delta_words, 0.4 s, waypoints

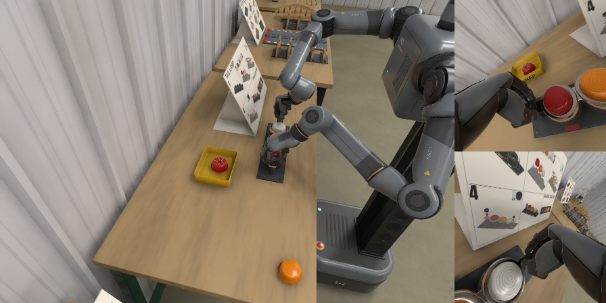R 247 691 978, -1 100 0, -21 0 98, 14, tips 21 32 123, 25 61 123, 6 64 124, -14 42 57. L 189 693 718, 0 100 -1, 100 0 2, 18, tips 16 -30 123, 25 -63 124, 6 -65 124, -13 -40 65. Base. Camera 767, 2 68 74, 100 -3 0

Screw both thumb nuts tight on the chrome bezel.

R right 1 tipaway 0 close 14t502527489i499490496m500485493r500499501 L left 1 near 2 cw 27 close 17t504471488i499514494m500513494r500500496 B500500500
